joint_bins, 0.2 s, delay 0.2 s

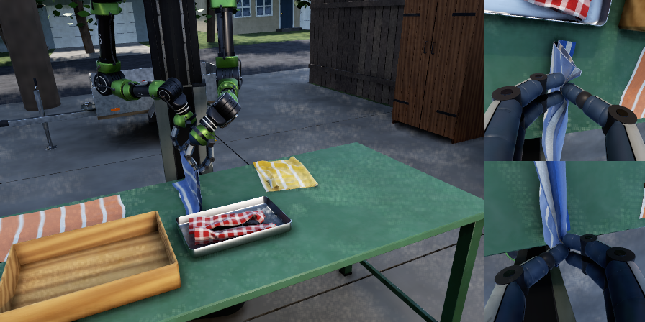R joints -51 -17 112 21 -79 123, 252 4 167, 8 -22 -97, 26 -94 23, 0, tips 0 -4 143, 12 7 145, -12 8 145. L joints -6 -3 93 51 -73 104, 474 68 168, 6 -22 -97, 26 -94 23, 0, tips 0 6 142, 12 -8 145, -12 -7 145. Torso joints 838. Base. Camera 1649 111 673, -92 9 -39, 12 99 -5

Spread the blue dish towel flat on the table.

111 141 106 114 134 143 0 128 128 128 128 128 128 128 128 128 145 128 114 142 120 104 0 128 128 128 128 128 128 128 128 128 128 128 128 128
